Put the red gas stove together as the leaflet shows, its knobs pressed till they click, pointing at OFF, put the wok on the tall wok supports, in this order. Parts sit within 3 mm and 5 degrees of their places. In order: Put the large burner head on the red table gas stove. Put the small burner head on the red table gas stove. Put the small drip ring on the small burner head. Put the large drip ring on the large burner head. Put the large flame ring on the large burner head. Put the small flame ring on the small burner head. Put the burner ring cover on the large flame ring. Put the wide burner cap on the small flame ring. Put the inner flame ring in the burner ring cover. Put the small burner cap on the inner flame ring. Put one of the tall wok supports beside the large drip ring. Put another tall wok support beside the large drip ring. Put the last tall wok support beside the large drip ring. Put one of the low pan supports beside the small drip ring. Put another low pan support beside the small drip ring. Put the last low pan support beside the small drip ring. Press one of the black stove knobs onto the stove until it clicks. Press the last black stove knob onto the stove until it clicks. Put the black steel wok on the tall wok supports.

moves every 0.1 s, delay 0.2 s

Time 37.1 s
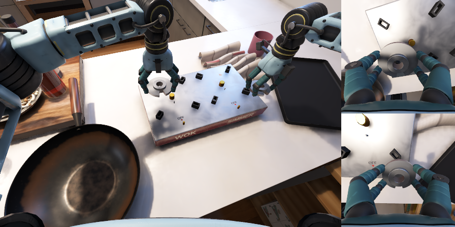C555 R580601350500600500593500536054t519467630i519537631m481537631r481467631e612537280 L496596347500600498600500509070t519543631i519457631m481456631r481542631e432545305 E500555

Ri502466490m502468491r502532490 L521523511502498499500i502536493m502537493r502466493
Ri502466490m502468491r502532490 L510516506i502536493m502537493r502466493
Ri502466490m503468491r502532490 Li502536493m502537493r502466493
Ri502466490m503468491r502532490 Li502536493m502537493r502466493
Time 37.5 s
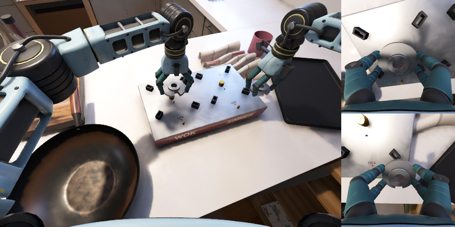C555 R580601350500600500593500536054t519467630i519537631m481537631r481467631e611537280 L505603352500600499599500512070t519543631i519457631m481456631r481542631e442548306 E500555

Ri502466490m503468491r502532490 Li502536493m502537493r502466493
R499499498i502466490m503468491r503532490 Li502536493m502537493r502466493
Ri502466490m503468491r503532490 Li502536493m502537493r502466493
Ri503466490m503468491r503532490 Li502536493m502537493r502466493
Ri503466490m503468491r503532490 Li502536493m502537493r502466493
Ri503466490m503468491r503532490 Li502536493m502537493r502466493
